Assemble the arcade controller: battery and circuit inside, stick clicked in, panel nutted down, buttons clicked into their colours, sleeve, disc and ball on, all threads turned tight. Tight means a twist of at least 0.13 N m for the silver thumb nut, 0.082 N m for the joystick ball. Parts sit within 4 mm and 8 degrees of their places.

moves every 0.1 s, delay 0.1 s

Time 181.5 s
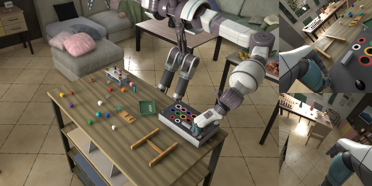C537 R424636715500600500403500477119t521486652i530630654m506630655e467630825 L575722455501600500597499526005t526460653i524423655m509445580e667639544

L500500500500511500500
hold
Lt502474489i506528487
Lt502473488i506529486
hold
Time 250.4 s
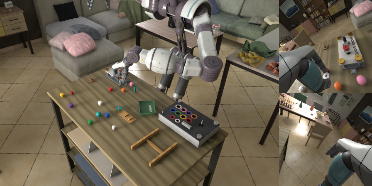C537 R424636715500600500403500477119t521486652i530630654m506630655e467630825 L471715572500600500593500462008t522462653i524422655m509445579e604667530

L540492458500487500500e551484500
L539491457500487499500e550482502
L540495458500487499500e549482504
L539493458500487500500
L540493458500487500500
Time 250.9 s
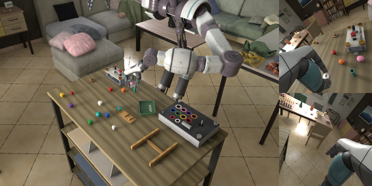C537 R424636715500600500403500477119t521486652i530630654m506630655e467630825 L489712552500600500598500482008t522462653i524422655m509445579e624660530

L540493458500487499500
L540493458500487499500
L540493458500487500500
L540493457500487500500
L540495457500488500500
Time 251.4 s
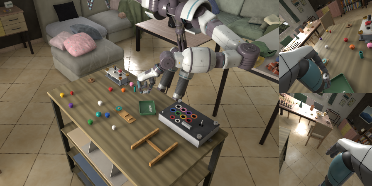C537 R424636715500600500403500477119t521486652i530630654m506630655e467630825 L510708529500600500600500507008t522462653i524422655m509445579e650649536

L540499458500489499500
L540502458499489499500
L537508460499490500500
L533516464500491500500
L524522474500493500500
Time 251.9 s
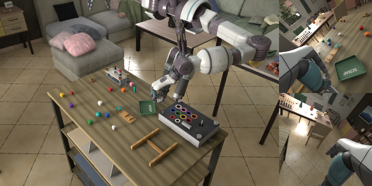C537 R424636715500600500403500477119t521486652i530630654m506630655e467630825 L529711508500600500597500525008t522462653i524422655m509445579e664641542

L513524485
L504519495499498500500
L500510499
hold
hold
